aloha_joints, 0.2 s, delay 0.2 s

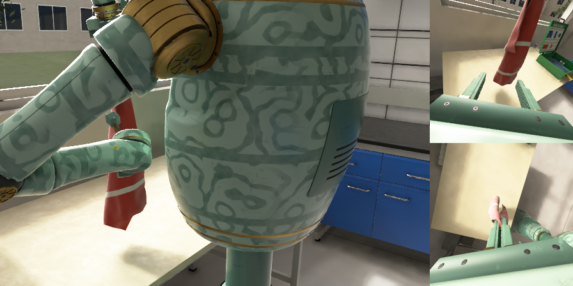R joints 119 7 -120 63 155 -115 144, 520 -122 590, -1 -28 -96, -86 -49 15, 3. L joints 41 41 -93 129 -8 -69 100, 366 34 361, 78 -50 -38, -54 -84 1, 65. Torso joints 611. Base. Camera -388 700 684, 55 -79 -27, -82 -58 3
[0.722, 0.715, -1.629, 2.247, -0.140, -1.208, 1.743, 0.59, 2.082, 0.123, -2.102, 1.108, 2.705, -2.012, 2.505, 0.03, 0.611, 0.000, 0.000, 0.000]

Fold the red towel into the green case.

[0.723, 0.715, -1.629, 2.248, -0.141, -1.209, 1.743, 0.59, 2.071, 0.125, -2.088, 1.095, 2.710, -2.031, 2.561, 0.00, 0.611, 0.000, 0.000, 0.000]
